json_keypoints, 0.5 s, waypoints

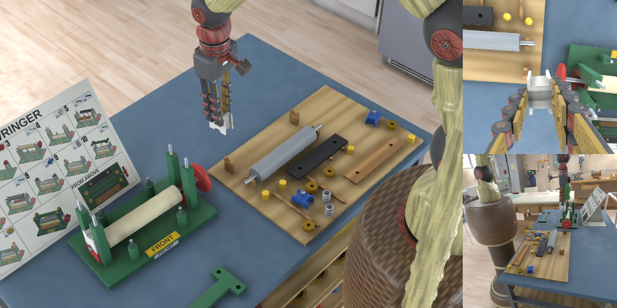R 593 52 1119, -1 -1 -100, -11 99 -1, 29. Base. Camera -245 782 2110, 52 -47 -71, -70 -71 -4
{"arm": {"points": [593.2, 52.4, 1238.9, 595.3, 27.2, 1119.1, 589.9, 75.8, 1118.8]}, "base": [0.0, 0.0, 0.000]}

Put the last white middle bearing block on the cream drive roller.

{"arm": {"points": [627.0, 159.3, 1236.4, 625.3, 138.9, 1116.4, 627.6, 179.8, 1116.4]}, "base": [-0.1, -0.1, 0.000]}
